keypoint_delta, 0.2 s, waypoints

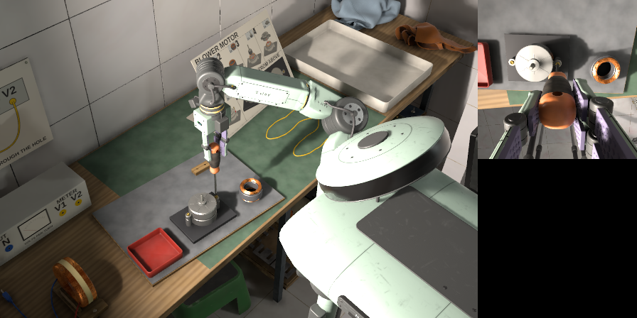R -66 1038 1098, 1 100 -1, 75 0 66, 31. Base. Camera 2148, 0 70 72, 100 0 0

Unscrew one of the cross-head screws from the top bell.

R500500499495500528501500476
